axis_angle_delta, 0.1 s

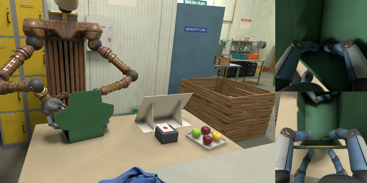R 666 -100 122, -4 46 -89, 75 -57 -33, 72, tips 0 -46 179, 45 0 179, 0 46 178, -46 0 179. L 692 147 30, 69 -4 -72, -44 -82 -37, 14, tips 0 26 175, 24 4 175, -2 -8 176, -15 1 173. Base. Camera 1842 -153 682, -86 42 -29, 42 91 5

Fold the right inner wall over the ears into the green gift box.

right position: -0.5 1.7 -2.4; rotation: 1.00 0.00 0.00 4.6; gripper: 7.6; thumb: 0.0 0.0 0.0; index: 0.1 0.0 0.0; middle: 0.0 0.4 0.2; ring: -0.1 0.1 0.1
left position: 0.0 -0.1 0.0; rotation: -0.35 -0.76 -0.55 0.7; gripper: 0.0; thumb: 0.0 0.0 0.0; index: -0.4 -0.3 -0.2; middle: 0.3 1.0 -0.6; ring: 0.3 -0.1 -0.2
